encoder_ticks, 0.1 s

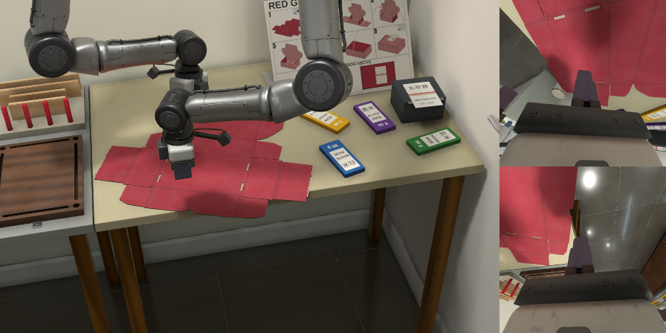R joints -29 16 -81 96 -26 -77 155, -132 7 153, -1 0 -100, -93 -38 0, 0. L joints -14 17 -56 105 10 -91 125, 91 50 152, -25 1 -97, 89 -39 -24, 0. Torso joints 711. Base. Camera -1326 -416 1216, 75 17 -64, 19 -98 -3
1720,2225,1121,3140,1747,1167,3808,0,1886,2244,1408,3243,2158,1009,3467,0,711,0,0,2048

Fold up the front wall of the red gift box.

1720,2225,1121,3140,1747,1167,3808,0,1886,2245,1408,3243,2158,1009,3467,0,711,5,-13,2074
